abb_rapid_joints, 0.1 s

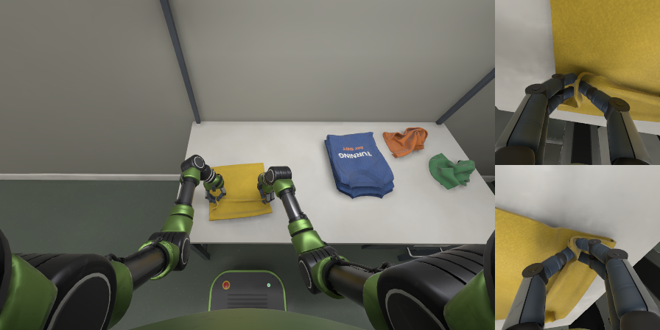R joints -14 7 80 17 -62 160, 491 -83 829, -26 1 -97, -82 -53 21, 0, tips 0 -11 145, 12 6 146, -12 5 146. L joints 0 13 69 39 -90 101, 491 151 831, -26 0 -97, 13 -99 -4, 0, tips 0 8 145, 12 -9 147, -12 -9 147. Torso joints 747. Base. Head 0 57. Camera 104 0 1740, 54 0 -84, 0 -100 0
T_ROB_R: MoveAbsJ [-13.6,6.5,79.7,16.8,-62.4,159.9], vmax, fine, tool0;
T_ROB_R: g_MoveTo 0.0;
T_ROB_R: Set_thumb [0.0,-10.8,144.8];
T_ROB_R: Set_index [11.5,5.7,146.0];
T_ROB_R: Set_middle [-11.5,5.4,145.5];
T_ROB_L: MoveAbsJ [-0.1,13.3,69.1,39.3,-90.4,100.6], vmax, fine, tool0;
T_ROB_L: g_MoveTo 0.0;
T_ROB_L: Set_thumb [0.0,7.7,145.1];
T_ROB_L: Set_index [11.5,-9.2,147.3];
T_ROB_L: Set_middle [-11.5,-9.3,146.9];
Set_torso [747.4];
Set_base [0.0,0.0,0.0];
Set_head [0.0,57.3];

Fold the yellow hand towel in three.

T_ROB_R: MoveAbsJ [-13.6,6.7,79.4,16.7,-62.4,159.9], vmax, fine, tool0;
T_ROB_R: Set_thumb [0.0,17.4,127.8];
T_ROB_R: Set_index [11.5,-16.3,133.9];
T_ROB_R: Set_middle [-11.5,-14.4,134.8];
T_ROB_L: MoveAbsJ [-0.1,13.7,68.5,39.2,-90.3,100.5], vmax, fine, tool0;
T_ROB_L: Set_thumb [0.0,-21.6,126.9];
T_ROB_L: Set_index [11.5,14.2,134.7];
T_ROB_L: Set_middle [-11.5,14.8,134.4];
Set_base [-0.1,0.2,0.0];
